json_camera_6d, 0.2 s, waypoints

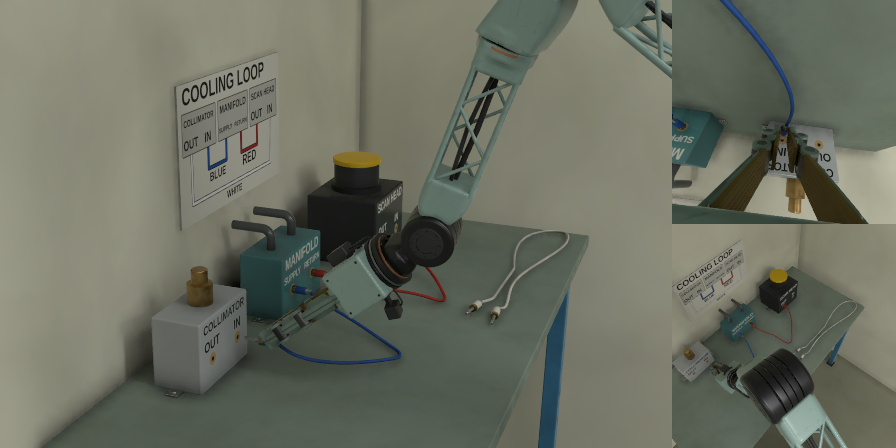R -99 184 1702, -73 51 46, -36 29 -89, 13. Base. Camera 787, 1 -95 -32
{"arm": {"position": [-0.099, 0.184, 1.702], "rotation": [0.582, 0.813, 0.029, -0.360, 0.290, -0.887], "gripper": 0.013}, "base": [0.000, 0.000, 0.000]}

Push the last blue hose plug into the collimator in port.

{"arm": {"position": [-0.108, 0.184, 1.705], "rotation": [0.582, 0.813, 0.028, -0.361, 0.289, -0.887], "gripper": 0.000}, "base": [0.000, 0.000, 0.001]}
